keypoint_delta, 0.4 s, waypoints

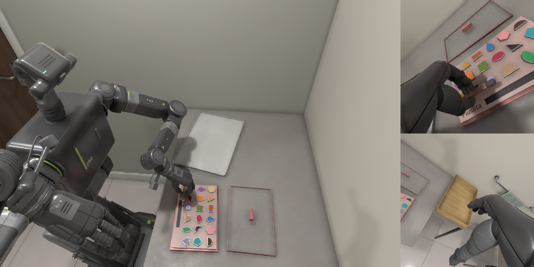R -233 521 247, 0 100 0, 98 0 -19, 96, tips 15 -12 123, 21 106 124, 4 106 125, -13 107 122, -28 104 102. L -107 955 625, 0 100 0, -100 0 6, 8, tips 15 -35 124, 24 -58 126, 7 -58 125, -10 -42 56, -22 -42 51. Base. Camera 1019, -3 70 71, 100 4 0

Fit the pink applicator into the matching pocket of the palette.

R500500500 L485516431508500500492500501t501492498i499504499m500503499r500500500l501501500 B500500500
